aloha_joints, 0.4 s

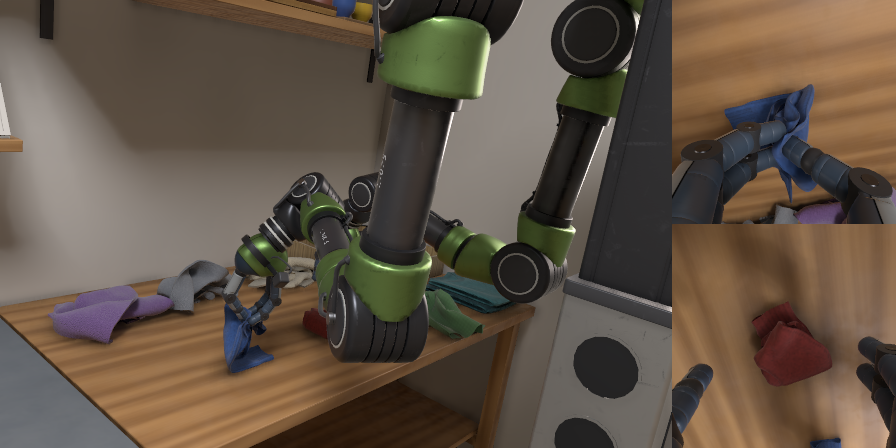R joints -3 -1 107 -7 -66 -169, 526 -215 99, 0 0 -100, -99 14 0, 116, tips 0 -67 145, 12 67 147, -12 67 147. L joints -33 1 106 -46 -103 -86, 470 80 114, 20 0 -98, 33 94 6, 0, tips 0 6 142, 12 -7 145, -12 -9 145. Torso joints 697. Base. Camera -266 745 533, 63 -74 -23, -74 -66 13
[-0.571, 0.015, 1.852, -0.809, -1.801, -1.493, 0.00, 0.000, 0.006, 0.142, 0.012, -0.007, 0.145, -0.012, -0.009, 0.145, -0.044, -0.010, 1.863, -0.129, -1.160, -2.947, 0.92, 0.000, -0.067, 0.145, 0.012, 0.067, 0.147, -0.012, 0.067, 0.147, 0.697, 0.000, 0.000, 0.000]

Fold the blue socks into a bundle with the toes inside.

[-0.502, -0.001, 1.772, -0.765, -1.757, -1.446, 0.00, 0.000, -0.011, 0.132, 0.012, 0.008, 0.138, -0.012, 0.007, 0.137, -0.044, -0.010, 1.863, -0.128, -1.160, -2.948, 0.92, 0.000, -0.066, 0.146, 0.012, 0.066, 0.147, -0.012, 0.066, 0.147, 0.697, 0.000, 0.000, 0.000]
